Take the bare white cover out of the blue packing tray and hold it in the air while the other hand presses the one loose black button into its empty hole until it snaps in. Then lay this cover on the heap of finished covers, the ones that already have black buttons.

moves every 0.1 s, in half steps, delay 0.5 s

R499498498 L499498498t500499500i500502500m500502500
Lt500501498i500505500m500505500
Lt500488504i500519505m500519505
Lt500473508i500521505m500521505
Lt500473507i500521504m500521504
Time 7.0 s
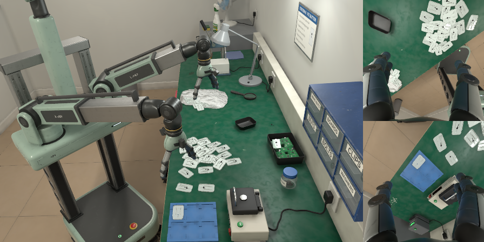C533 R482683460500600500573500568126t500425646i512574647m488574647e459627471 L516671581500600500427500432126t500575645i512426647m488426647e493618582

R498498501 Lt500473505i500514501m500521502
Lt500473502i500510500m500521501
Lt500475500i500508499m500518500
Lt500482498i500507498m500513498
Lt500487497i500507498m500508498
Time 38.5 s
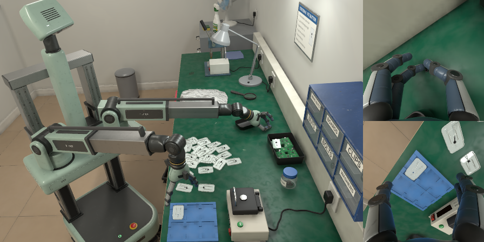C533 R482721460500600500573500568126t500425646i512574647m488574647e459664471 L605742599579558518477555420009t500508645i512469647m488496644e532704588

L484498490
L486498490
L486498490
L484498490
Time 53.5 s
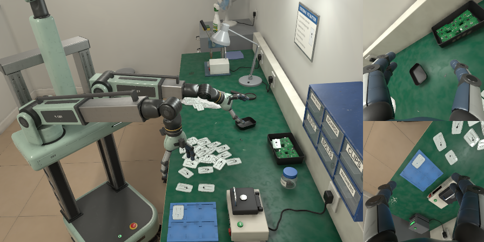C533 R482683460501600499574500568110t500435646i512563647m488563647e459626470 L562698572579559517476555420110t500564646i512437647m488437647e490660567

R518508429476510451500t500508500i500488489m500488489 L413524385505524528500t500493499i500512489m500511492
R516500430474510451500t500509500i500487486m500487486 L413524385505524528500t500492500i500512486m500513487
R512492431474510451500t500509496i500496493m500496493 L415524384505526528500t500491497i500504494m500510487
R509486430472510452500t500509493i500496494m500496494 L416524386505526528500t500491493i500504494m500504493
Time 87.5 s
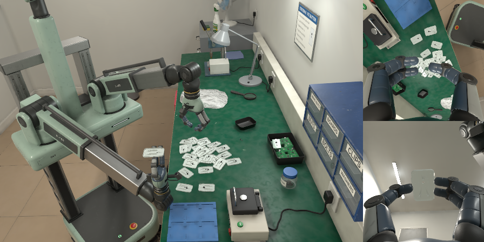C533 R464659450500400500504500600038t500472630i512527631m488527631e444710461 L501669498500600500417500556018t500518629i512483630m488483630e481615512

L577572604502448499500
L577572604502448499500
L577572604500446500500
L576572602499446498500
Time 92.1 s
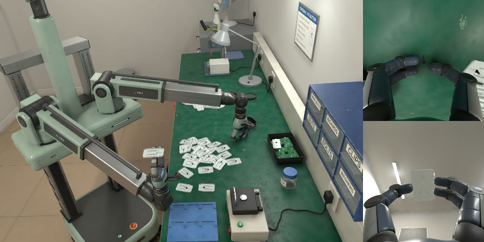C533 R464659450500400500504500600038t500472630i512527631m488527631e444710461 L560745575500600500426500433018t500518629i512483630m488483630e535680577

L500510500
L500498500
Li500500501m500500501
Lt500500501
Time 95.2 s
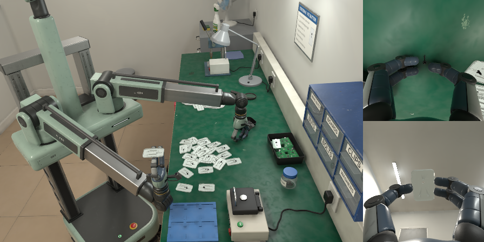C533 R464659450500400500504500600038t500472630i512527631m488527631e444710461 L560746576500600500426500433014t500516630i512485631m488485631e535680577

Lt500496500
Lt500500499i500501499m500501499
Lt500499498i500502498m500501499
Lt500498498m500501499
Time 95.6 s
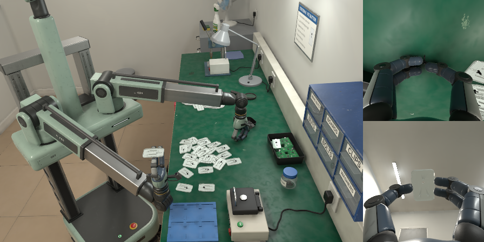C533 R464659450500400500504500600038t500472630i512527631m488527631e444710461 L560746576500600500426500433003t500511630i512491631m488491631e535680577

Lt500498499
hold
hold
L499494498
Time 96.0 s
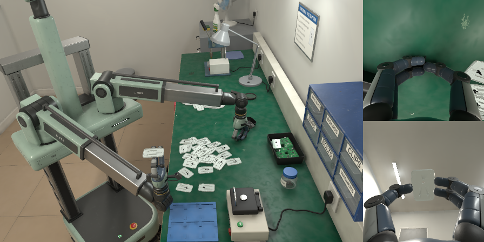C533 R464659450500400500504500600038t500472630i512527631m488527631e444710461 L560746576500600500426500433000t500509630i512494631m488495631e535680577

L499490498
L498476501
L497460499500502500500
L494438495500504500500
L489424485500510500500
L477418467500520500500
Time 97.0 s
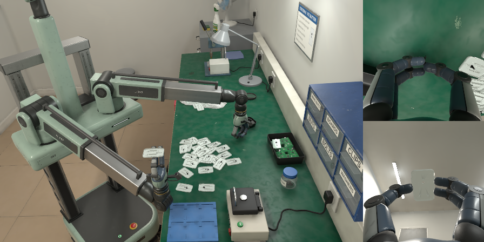C533 R464659450500400500504500600038t500472630i512527631m488527631e444710461 L560740575500600500425500434000t500509629i512494631m488496630e535676577

L438438415500552500500
L438438415500554500500
L438438415500554500500
L437438413499554503500
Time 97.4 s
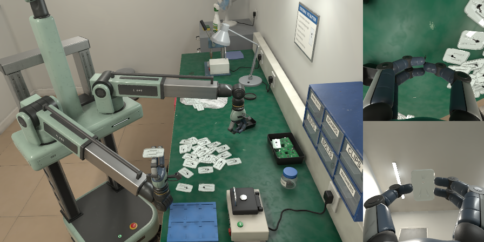C533 R464659450500400500504500600038t500472630i512527631m488527631e444710461 L554728568500600500415500447000t500509629i512494631m488496630e530666572

L437438413499554503500
L438438415501554502500
L438438415500554500500
L438438415500554500500
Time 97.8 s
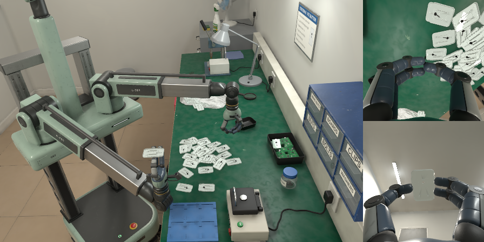C533 R464659450500400500504500600038t500472630i512527631m488527631e444710461 L545719555501600500404501473000t500509629i512494631m488496630e521658561

L437436413500554500500
L437438413500554500500
L437438413498554501500
L438438415499552503500
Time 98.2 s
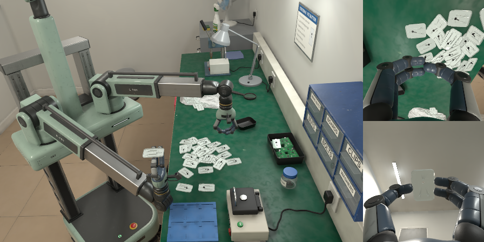C533 R464659450500400500504500600038t500472630i512527631m488527631e444710461 L536710542500600500400500501000t500509629i512494631m488496630e513650550

L438438415499552503500
L438438415501554502500
Rt500511497 L436438415500554500500
L436438415500554500500
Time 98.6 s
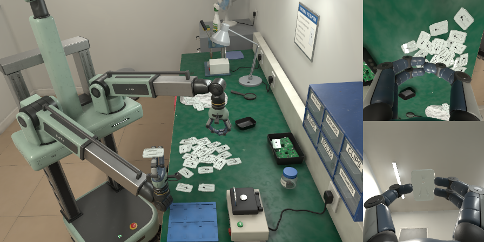C533 R464659450500400500504500600038t500472630i512527631m488527631e444710461 L526700529501600501404500530000t500509629i512494631m488496630e504643540

L436438415500554500500
L437438413500554500500
L437438413500554500500
Rt500512494 L438438415498554501500
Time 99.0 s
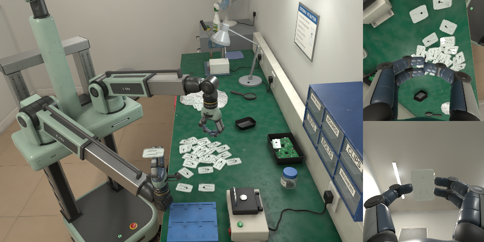C533 R464659450500400500504500600038t500472630i512527631m488527631e444710461 L517691515500600500417500555000t500509629i512494631m488496630e496635529

L438438415499554503500
L438438415499554503500
L438438415500554500500
L438438415500554500500
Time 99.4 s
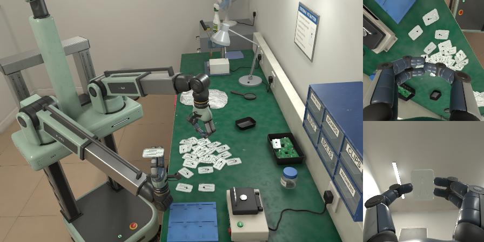C533 R464659450500400500504500600038t500471631i512526630m488526630e444710461 L507682502501600500436500577000t500509629i512494631m488496630e488627518

L438438415500554500500
L438438415500554500500
L437438413500552500500
L437438413500552500500
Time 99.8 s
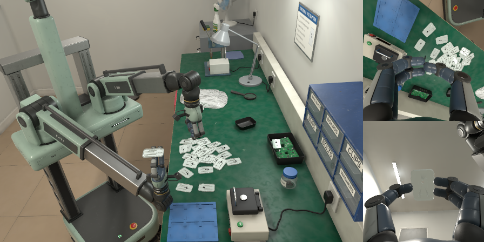C533 R464659450500400500504500600038t500471631i512526630m488526630e444710461 L498673489500600500460500592000t500509629i512494631m488496630e481620507

L437440413500550500500
L434450412498544501500
L432460410499536503500
L431478408499524503500
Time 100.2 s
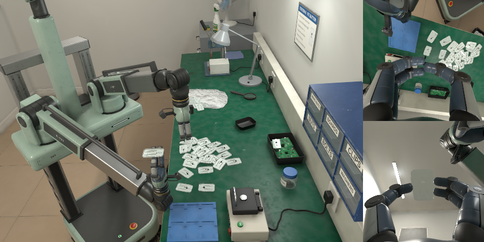C533 R464659450500400500504500600038t500471631i512526630m488526630e444710461 L488663476500600500488500599000t500509629i512494631m488496630e473612495

L434492410
L444506423500506500500
L457514442
L475518466
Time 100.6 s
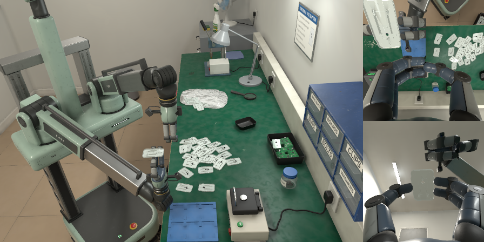C533 R464659450500400500504500600038t500471631i512526630m488526630e444710461 L479655463501600500514500599000t500509629i512494631m488496630e466604483

L486514483
L494510494
L497504499
hold
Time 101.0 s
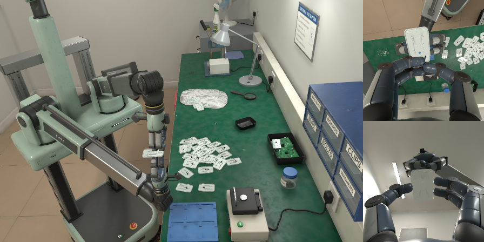C533 R464659450500400500504500600038t500471631i512526630m488526630e444710461 L469654449500600500522500598000t500509629i512494631m488496630e458601471

hold
hold
hold
Rt500512493i500491497m500492497
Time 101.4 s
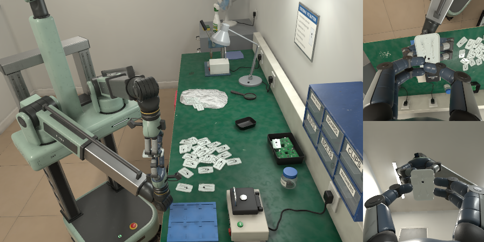C533 R464659450500400500504500600038t500471631i512526630m488526630e444710461 L467656446500600500522500598000t500509629i512494631m488496630e456604467

L501498502
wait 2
L500500506500498500500
L501500510500496500500
L500502515500494500500
L502504518500492500500
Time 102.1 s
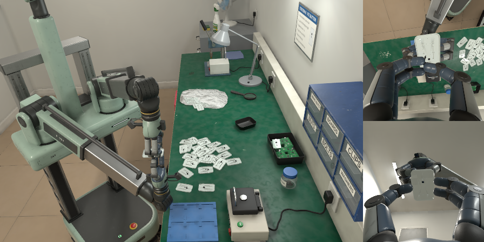C533 R464659450500400500504500600038t500471631i512526631m488526631e444710461 L467656446500600500522500598000t500509629i512494631m488496630e456604467

L500506515
L501506510
L499504504500498500500
hold
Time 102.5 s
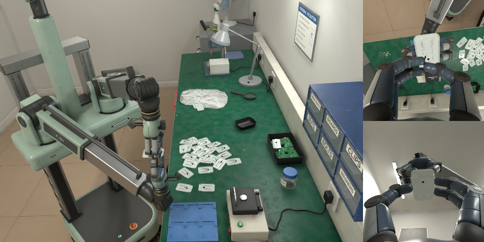C533 R464659450500400500504500600038t500472630i512526631m488526631e444710461 L467656447500600500521500598000t500509629i512494631m488496630e456604468

hold
hold
L500498500
hold
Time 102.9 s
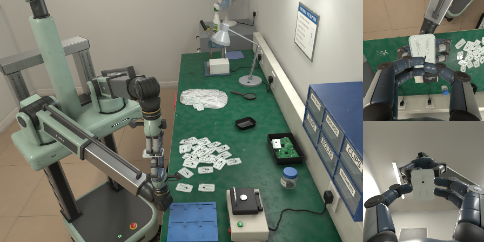C533 R464659450500400500504500600038t500472630i512526631m488526631e444710461 L467657449500600500518500598000t500509629i512494631m488496630e456605470

hold
hold
hold
L497498499
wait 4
Lt500499499m500499500
Lt500502499i500498499m500496500
Lt500504500i500495500m500493501
Lt500505500i500493500m500493500
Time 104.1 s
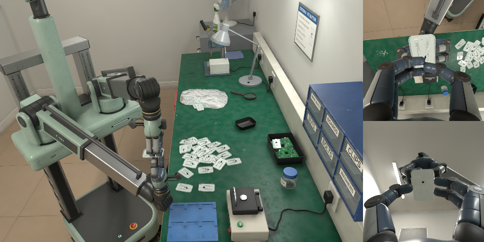C533 R464659450500400500504500600038t500472630i512526631m488526631e444710461 L467658449500600500517500598000t500509629i512494631m488496630e456605470

hold
Lm500497500
Li500497501
Li500499500
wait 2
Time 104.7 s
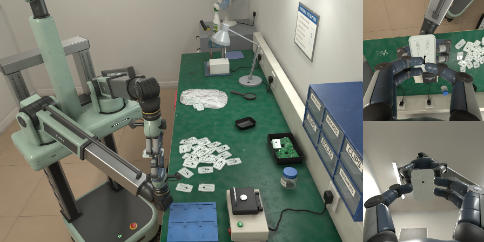C533 R464659450500400500504500600038t500472630i512526631m488526631e444710461 L467658449500600500517500598004t500512629i512491630m488490630e456605470

L505498503
L508498506
L511498507
L509498508
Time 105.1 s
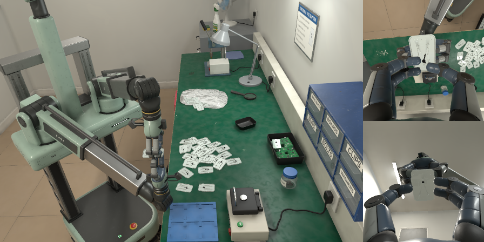C533 R464659450500400500504500600038t500472630i512526631m488526631e444710461 L467658449500600500517500598009t500514629i512487630m488488630e456605470

L506498506
L504498505
hold
L501498504
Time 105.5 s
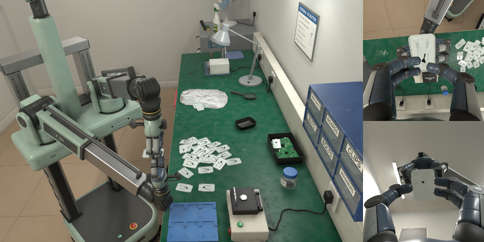C533 R464659450500400500504500600038t500472630i512526631m488526631e444710461 L467658449500600500517500598009t500514629i512487630m488488630e456605470

L501498504
L501498504
L501498504
L501498504
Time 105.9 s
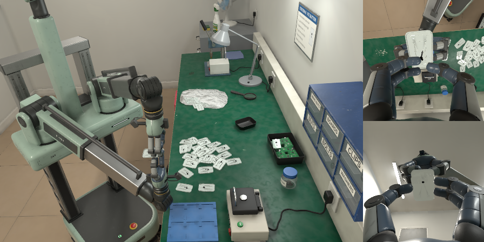C533 R464659450500400500504500600038t500472630i512526631m488526631e444710461 L469658450500600500517500598009t500514629i512487630m488488630e457605471

hold
hold
hold
L500498500
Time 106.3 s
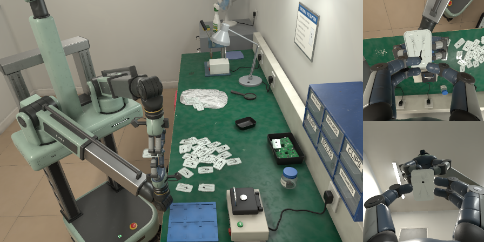C533 R464659450500400500504500600038t500472630i512526631m488526631e444710461 L469658451500600500517500598009t500514629i512487630m488488630e457605471

hold
L499498498
hold
L499498496
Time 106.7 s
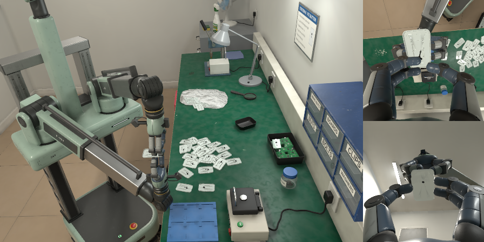C533 R464659450500400500504500600038t500472630i512526631m488526631e444710461 L469658451500600500517500598009t500514629i512487630m488488630e457605472

L498498494
L496498493
L495498491
L493498492
hold
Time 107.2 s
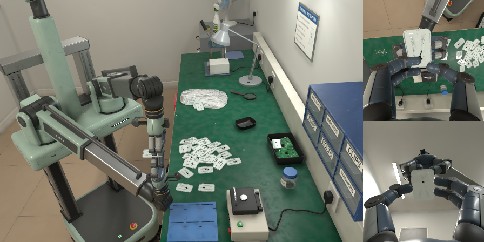C533 R464659450500400500504500600038t500472630i512526631m488526631e444710461 L469658451500600500517500598009t500514629i512487630m488488630e458605471

hold
hold
hold
hold
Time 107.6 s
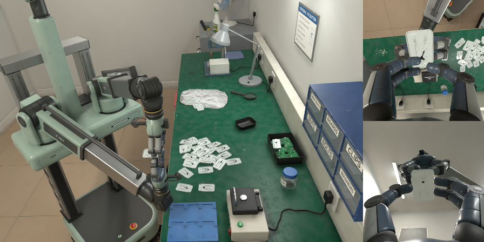C533 R464659450500400500504500600038t500472630i512526631m488526631e444710461 L469658450500600500517500598009t500514629i512487630m488488630e457605470

L496498499
L492498500
L488500502
L488500502
L490500501
hold
L496500501t500500501
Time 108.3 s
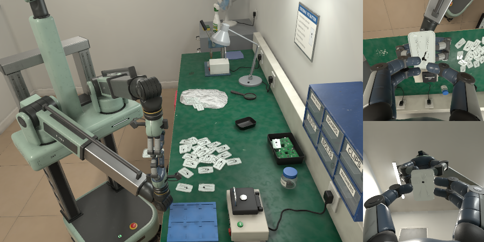C533 R464659450500400500504500600038t500472630i512526631m488526631e444710461 L468658449500600500517500598009t500514629i512487630m488488630e457605470

Li500500501
hold
L500500500
hold
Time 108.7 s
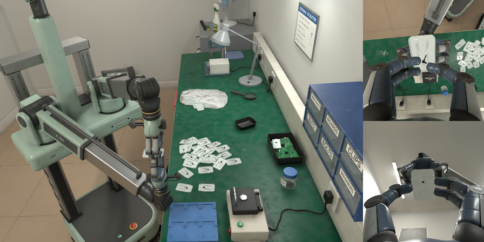C533 R464659450500400500504500600038t500472630i512526631m488526631e444710461 L467658449500600500517500598009t500514629i512487630m488488630e455605470

hold
hold
hold
L500498500
hold
L497498499
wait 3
Lt500499500
hold
hold
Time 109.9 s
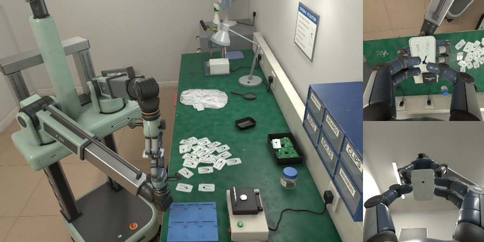C533 R464659450500400500504500600038t500472630i512526631m488526631e444710461 L466658449500600500517500598009t500514630i512488631m488488630e455605470

hold
Lt500501500
L499498498
hold
L497498499
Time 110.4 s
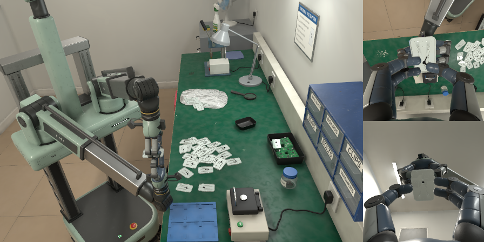C533 R464659450500400500504500600038t500472630i512526631m488526631e444710461 L466658449500600500517500598008t500513629i512488631m488488630e455605470

L497496499
hold
L497496499
hold
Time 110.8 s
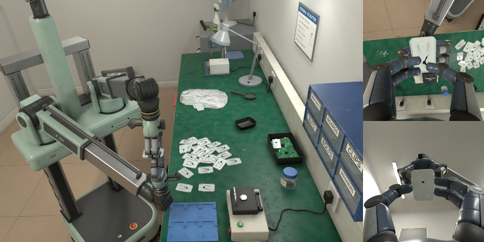C533 R464659450500400500504500600038t500472630i512526631m488526631e444710461 L466658449500600500517500598009t500513629i512488631m488488630e455605470

hold
hold
hold
hold
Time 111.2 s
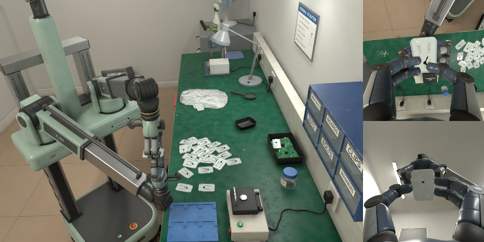C533 R464659450500400500504500600038t500472630i512526631m488526631e444710461 L466658449500600500517500598009t500514629i512488631m488488630e455605469

Rt500512493m500492498
hold
hold
hold
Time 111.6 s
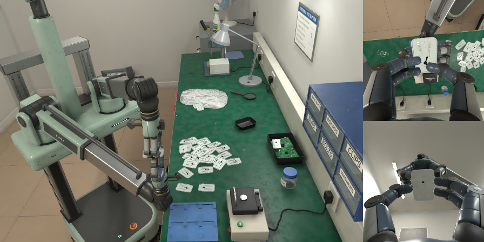C533 R464659450500400500504500600038t500472630i512526631m488526631e444710461 L466657448500600500517500598009t500514629i512488631m488488630e455605469

L501498502
L501496504
hold
L501494504
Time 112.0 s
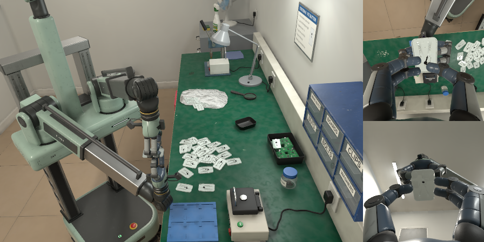C533 R464659450500400500504500600038t500472630i512527631m488527631e444710461 L466657448500600500517500598009t500514629i512488631m488488630e455605469

L501492502
R500498500496500501500 L501490502
R500498500493500504500t500511495i500489495m500490496 L501488502
R497498499488500508500
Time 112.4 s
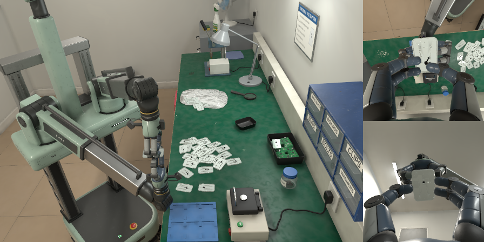C533 R464659450500400500504500600038t500472629i512527632m488527632e444710461 L466657449500600500517500598009t500514629i512488631m488488630e455605469

R497498499481500512500 L500492500
R497498499478500515500 L500494500
R497496499474500519500
R497496499474500519500
